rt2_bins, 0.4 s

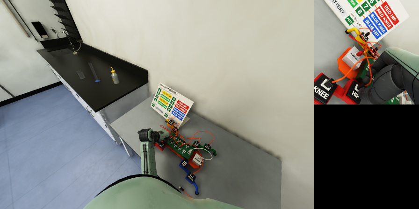R 431 -225 109, -19 -9 -98, 42 -91 0, 4, tips 19 39 149, 21 73 150, 8 52 90, -14 48 80. Base. Head -24 44. Camera 105 -33 869, 66 -29 -69, -40 -92 0

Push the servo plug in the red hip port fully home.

0 128 128 128 128 128 128 253 128 127 128 128 123 128 128 128 128 128 128 128 128 128 128 128 128
